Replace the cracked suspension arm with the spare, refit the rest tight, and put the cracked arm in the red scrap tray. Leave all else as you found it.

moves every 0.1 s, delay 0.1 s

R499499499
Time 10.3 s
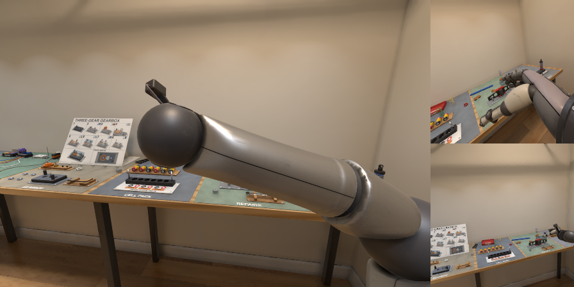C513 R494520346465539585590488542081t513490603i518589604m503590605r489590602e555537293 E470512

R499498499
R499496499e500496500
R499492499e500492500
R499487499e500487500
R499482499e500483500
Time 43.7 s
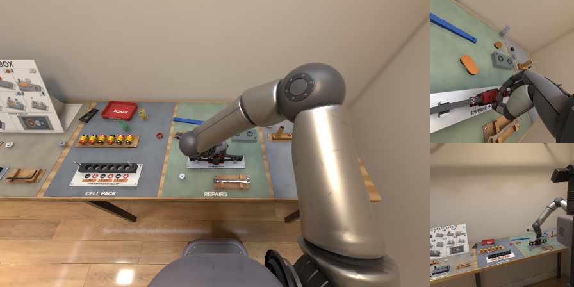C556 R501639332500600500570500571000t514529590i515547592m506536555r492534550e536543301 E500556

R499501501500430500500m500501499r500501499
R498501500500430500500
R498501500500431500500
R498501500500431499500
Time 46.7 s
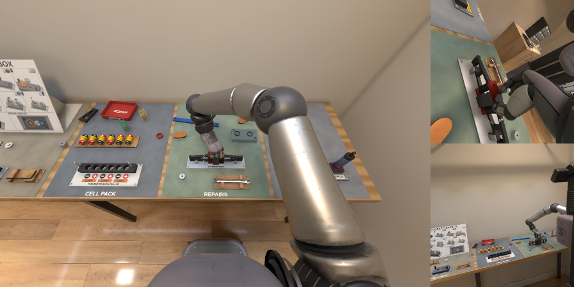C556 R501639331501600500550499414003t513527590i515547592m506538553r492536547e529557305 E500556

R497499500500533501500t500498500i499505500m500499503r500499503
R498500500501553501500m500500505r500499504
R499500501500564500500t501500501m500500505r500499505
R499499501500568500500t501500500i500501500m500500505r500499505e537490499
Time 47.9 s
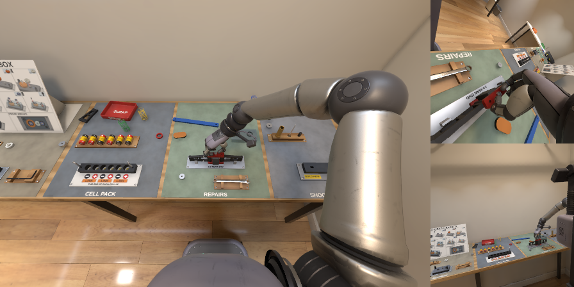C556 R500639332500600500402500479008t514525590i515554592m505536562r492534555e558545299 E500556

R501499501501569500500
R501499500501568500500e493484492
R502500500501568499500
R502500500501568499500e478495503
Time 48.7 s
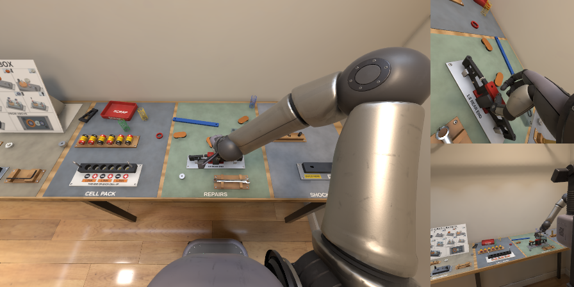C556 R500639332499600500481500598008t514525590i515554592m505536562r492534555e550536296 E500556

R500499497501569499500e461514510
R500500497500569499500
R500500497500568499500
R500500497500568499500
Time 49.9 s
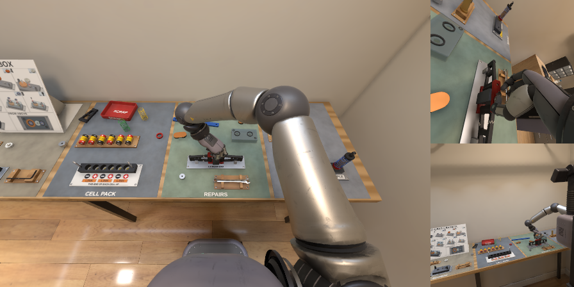C556 R500639331500600500580500440008t514525590i515554592m505536562r492534555e530558305 E500556

R499500500500569500500
R498500500500569500500e544516503
R499499500500569500500e556517500
R500499500500569500500e563515495
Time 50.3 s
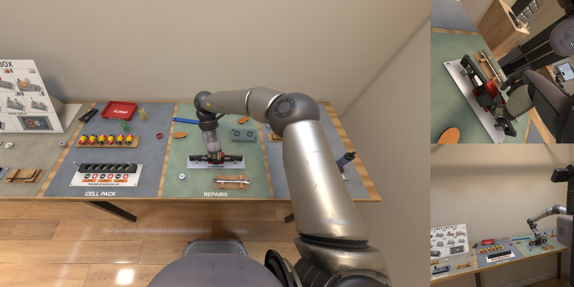C556 R500639331500600501514501401008t514525590i515554592m505536562r492534555e539562307 E500556

R500498501500569500500
R500498501500569500500e558499485
R499498500500569500500e556497481
R499498500500569501500
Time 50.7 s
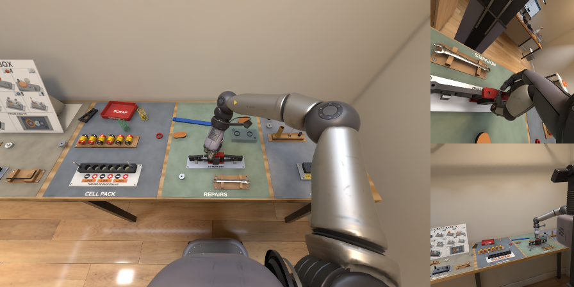C556 R500639331501600501438501421008t514525590i515554592m505536562r492534555e559565304 E500556

R499499500500569501500
R499499500500557502500
R499501499500535502500
R499501499500516501500
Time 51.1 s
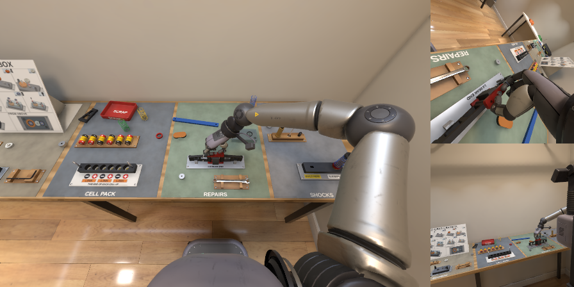C556 R500639332501600500401501486008t514525590i515554592m505536562r492534555e573560298 E500556

R499502500
hold
hold
hold
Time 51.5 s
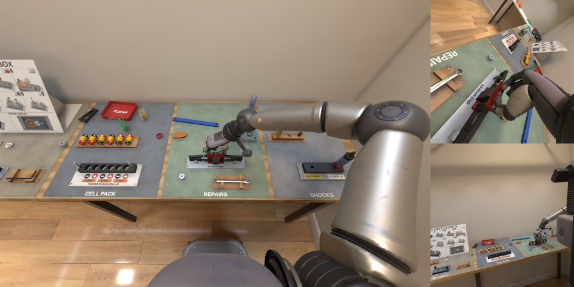C556 R500639332500600500400500500008t514525590i515554592m505536562r492534555e574557296 E500556

hold
Rt500505500i500495500
hold
Ri501495500
Ri501495500
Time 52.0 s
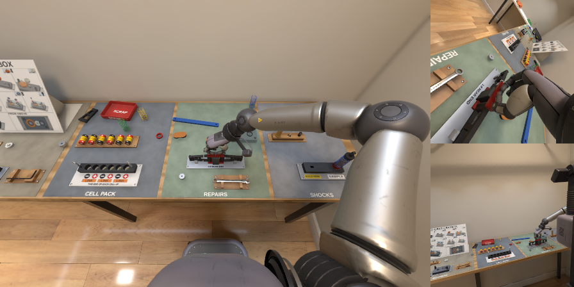C556 R500640332500600500400500500003t514528590i515550592m505536562r492534555e574557297 E500556

Rt500496500i501495500
Rt500498500i500498499
Rt500502498i500497497m500500499r500500499
Rt501505498i501495496m500500497r500500497
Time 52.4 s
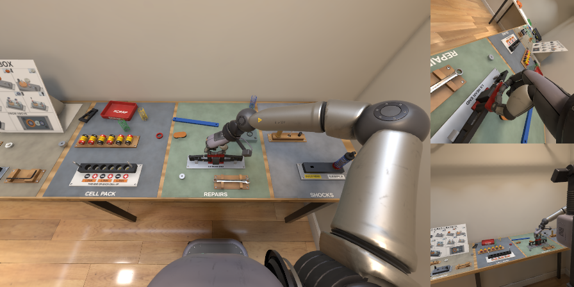C556 R500639332500600500400500500003t514526590i516548592m505536562r492534555e574557297 E500556

Rt501505498
R499499499t500505498i501493497m500500497
R498499498500488500500t500505498m500500497r500500498
R498499498500467500500r500500498
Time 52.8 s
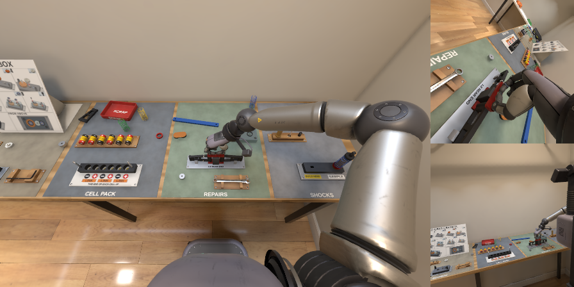C556 R500640332501600500400501500001t515528590i515547591m505537559r492534552e574557297 E500556

R498500498499448500500m500500497r500500498
R499500498499436501500t501506498r500500498
R499500498499432501500m500500497r500500498
R499499498499431501500
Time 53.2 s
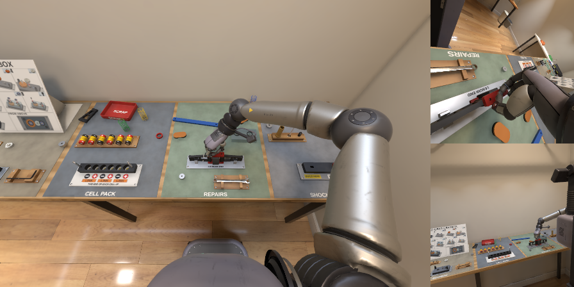C556 R500640332501600500416501445000t514528590i516546592m505537556r492534550e569566301 E500556

R499499498500431501500r500501498
R499499498500431500500m500501498
R500499498500431500500
R500499498500431499500
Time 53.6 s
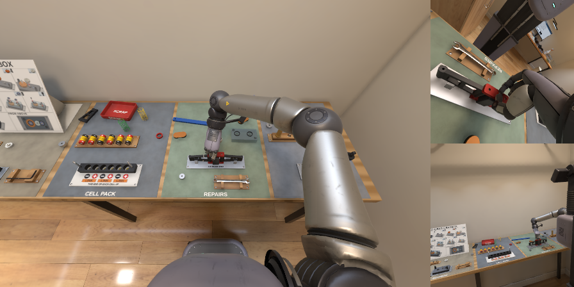C556 R500640331499600500481500402000t515529590i516546592m505537553r492535548e553570306 E500556

R500499498500432499500r500501499
R500499499500431499500
R500499499500431499500
R500499500500431499500
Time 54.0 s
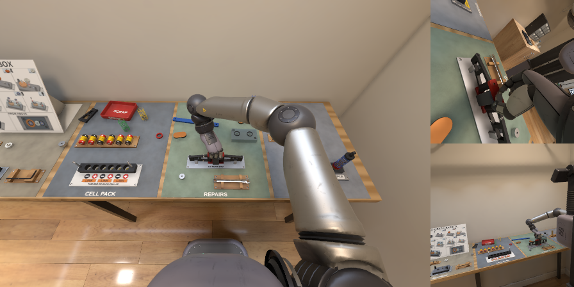C556 R500640331499600500556500417001t515529590i516546592m505538552r492536547e539570308 E500556

R500499500500431500500
R500499500500431500500
R500500500501430500500
R500500500501430500500
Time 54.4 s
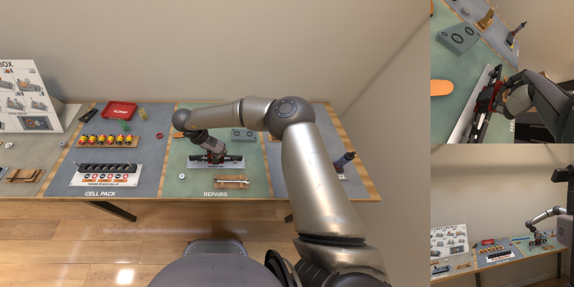C556 R500639331500600499598500482000t515529590i515547592m505538552r492536547e536564307 E500556

R499499500500430500500
R499499500500431500500
R499499500500431500500
R499500500500431500500
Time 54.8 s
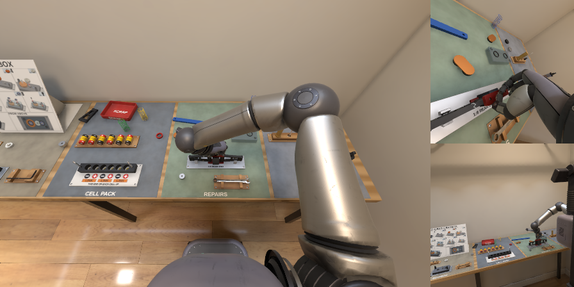C556 R501639332500600500581500558000t514529590i515547592m505538552r492536547e542556305 E500556

R499500500500431500500
R498500500500431500500
R498500499500431500500
R498500499500431500500e541491483
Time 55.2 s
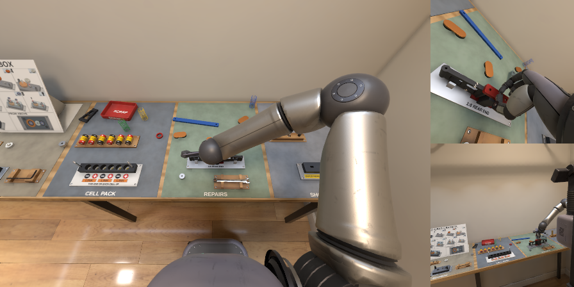C556 R500640332500600500515500599001t514529590i516546592m505538552r492536547e554549302 E500556

R498500499500431500500
R498500499500431500500
R498500499500431500500
R497499499500431500500
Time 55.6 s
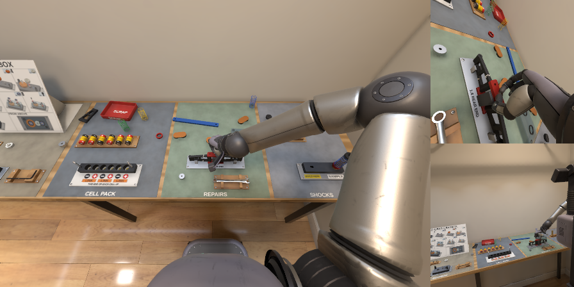C556 R500640332500600500440500580001t514529590i516546591m505538552r492536547e564544296 E500556

R497499499500431501500
R498499499500431501500
R498499498499432500500e466508513
R498500498499432499500
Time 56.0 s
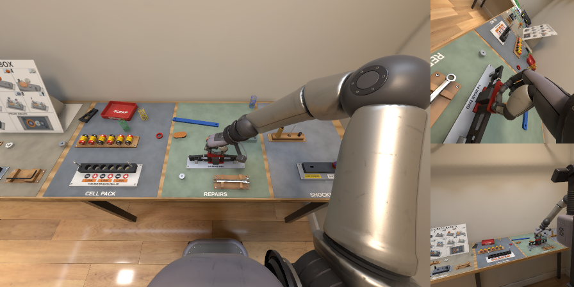C556 R500640332499600501401499512001t515528590i516546591m505538552r492536547e556539296 E500556

R499500498499443499500
R499500498499464500500
hold
hold
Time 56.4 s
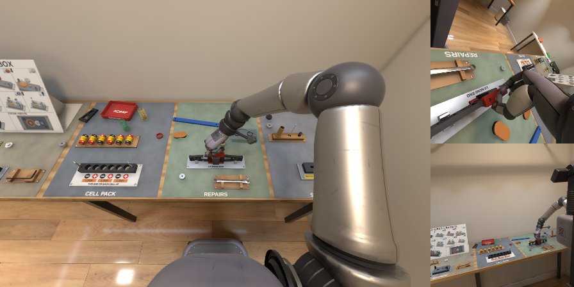C556 R500639332500600500411500455001t515528590i516546591m505538552r492536547e547543300 E500556

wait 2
R499498499t500504498i501496498
R499497499t500501499i500499499
Rt500499500i500501500
R499497500500504500500t500498500i500502500
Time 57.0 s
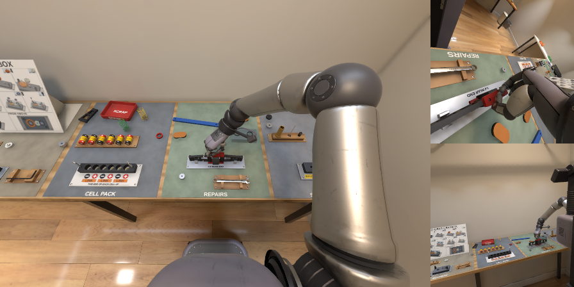C556 R500639331500600500412500453002t515528590i515547592m505538552r492536547e547544301 E500556

R499498500500522500500t500497500i500503500e507490494
R500499500500543500500t500496501i499504500
R500500500500558500500t500497500i499505500m500500501r500500501
R501499499500565500500t500500501m500499505r500499504
